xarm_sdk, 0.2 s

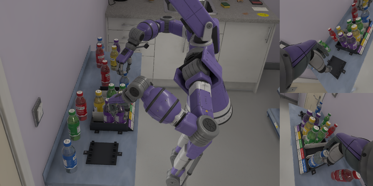R 408 -51 174, 1 1 -100, 53 85 1, 24, tips 16 27 124, 24 67 125, 6 67 125, -11 42 56. L 302 400 244, 1 0 -100, -94 35 -1, 39, tips 15 -20 125, 24 -74 126, 6 -74 125, -10 -40 66. Base. Camera 0 1376 1082, 18 -80 -58, -97 -23 3
right.set_servo_cartesian([408.3, -51.5, 174.4, 179.2, 0.0, 148.0])
right.set_gripper_position(215)
right.move_thumb(15.7, 27.2, 123.9)
right.move_index(23.9, 66.6, 125.2)
right.move_middle(6.3, 66.5, 125.0)
right.move_ring(-10.7, 42.5, 55.9)
left.set_servo_cartesian([301.5, 399.7, 244.2, -179.6, 0.1, -110.3])
left.set_gripper_position(345)
left.move_thumb(14.6, -19.9, 124.5)
left.move_index(24.1, -73.7, 125.6)
left.move_middle(6.3, -74.0, 125.4)
left.move_ring(-9.8, -40.0, 65.7)
base.move(0.0, 0.0, 0.0)

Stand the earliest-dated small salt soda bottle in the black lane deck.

right.set_servo_cartesian([408.1, -51.4, 173.6, 179.2, 0.0, 148.0])
right.set_gripper_position(241)
right.move_thumb(15.7, 25.0, 124.0)
right.move_index(24.2, 68.6, 125.1)
right.move_middle(6.4, 68.6, 125.2)
right.move_ring(-10.8, 42.6, 56.0)
left.set_servo_cartesian([301.4, 399.8, 243.9, -179.7, 0.0, -110.3])
left.set_gripper_position(349)
left.move_index(24.0, -74.3, 125.6)
left.move_middle(6.3, -74.5, 125.4)
base.move(-0.1, 0.0, 0.0)
